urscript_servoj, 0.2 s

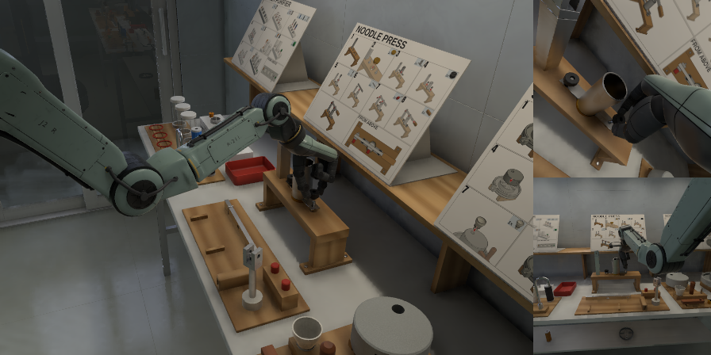R joints -18 31 78 -14 -73 6, 750 179 165, 3 -17 -98, 99 16 0, 11, tips 20 34 148, 21 74 150, 8 54 76, -13 51 67. Torso joints 745. Camera 280 -692 746, 32 81 -49, 94 -35 2
servoj([-0.3178, 0.5332, 1.3647, -0.2447, -1.2779, 0.0961])
rq_move(231)
set_thumb([0.020, 0.034, 0.148])
set_index([0.021, 0.074, 0.150])
set_middle([0.008, 0.054, 0.076])
set_ring([-0.013, 0.051, 0.067])
set_torso([0.745])

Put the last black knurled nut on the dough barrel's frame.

servoj([-0.3171, 0.5339, 1.3517, -0.2454, -1.2651, 0.0993])
rq_move(255)
set_thumb([0.021, 0.048, 0.145])
set_index([0.023, 0.062, 0.146])
